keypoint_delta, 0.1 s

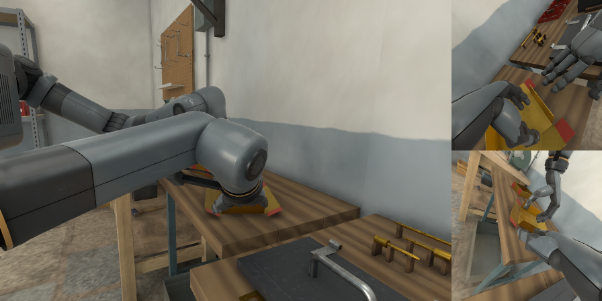R 26 249 433, 2 100 7, 26 -7 96, 47, tips 72 87 86, 33 144 96, 6 157 97, -22 148 93. L 19 205 610, -20 98 -5, -98 -20 3, 52, tips 17 -13 124, 27 -81 124, 6 -81 124, -16 -81 121. Base. Camera 272, 0 18 98, 100 -1 0

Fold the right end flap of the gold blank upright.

R499512507500502499502499508t500500500i500502497m500500500r500500500 L501525501495499501504501500t500500500i500500501m500500500r500500500 B500500500
